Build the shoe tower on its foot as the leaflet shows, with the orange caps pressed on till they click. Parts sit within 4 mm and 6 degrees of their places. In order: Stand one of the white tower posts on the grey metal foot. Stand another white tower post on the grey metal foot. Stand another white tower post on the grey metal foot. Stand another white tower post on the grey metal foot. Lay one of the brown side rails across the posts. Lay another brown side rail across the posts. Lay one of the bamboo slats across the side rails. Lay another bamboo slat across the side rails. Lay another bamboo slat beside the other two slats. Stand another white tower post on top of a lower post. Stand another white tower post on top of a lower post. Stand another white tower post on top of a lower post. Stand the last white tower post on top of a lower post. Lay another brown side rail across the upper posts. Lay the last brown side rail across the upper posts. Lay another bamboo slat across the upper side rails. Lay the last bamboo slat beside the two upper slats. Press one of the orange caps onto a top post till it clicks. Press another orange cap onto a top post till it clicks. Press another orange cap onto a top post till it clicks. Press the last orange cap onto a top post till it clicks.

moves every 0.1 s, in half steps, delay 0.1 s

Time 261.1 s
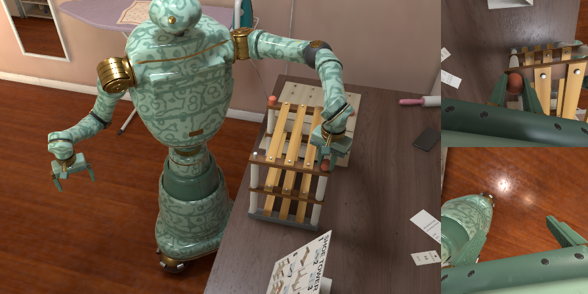C544 R354796510500600500408500461110e368769575 L572742476499600500419499559026e571686549

L500510500
L500508500
hold
L499502502
hold
hold
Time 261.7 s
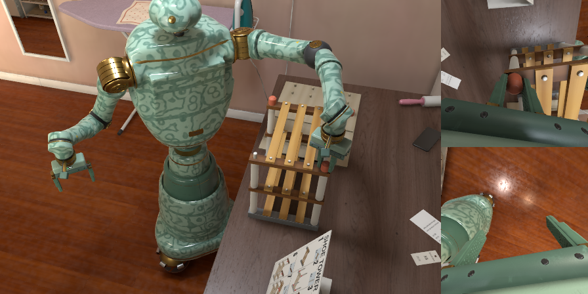C544 R354796510500600500408500461110e368769575 L572743476499600500420499559026e571686549

L502508501
L502512501
L500518500500500500500
L500522500
L502524501
L502526501
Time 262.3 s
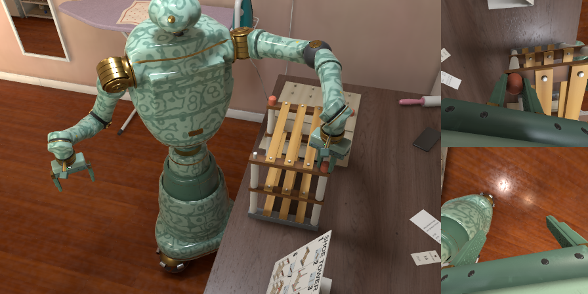C544 R354796510500600500408500461110e368769575 L571743476500600499420500559026e571686549

hold
L502524501
L502516501
L502508501
hold
L502506501
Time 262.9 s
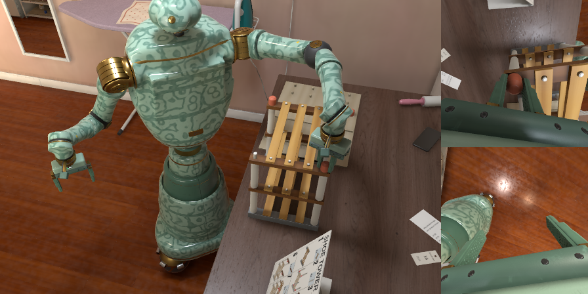C544 R354796510500600500408500461110e368769575 L572743476499600499420500559026e572686549

hold
hold
L500500500500500500500
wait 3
L500500500500500500518
hold
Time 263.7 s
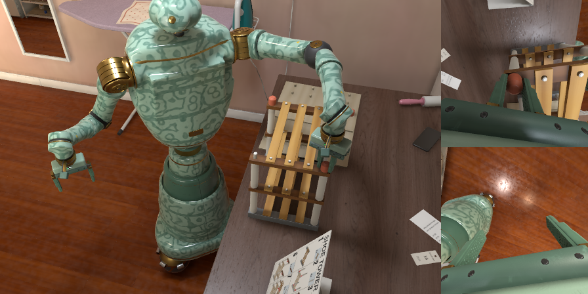C544 R354796510500600500408500461110e368769575 L572743476499600499420500559029e572686549

hold
hold
L502490501
L500470503
L508458515
L530460545
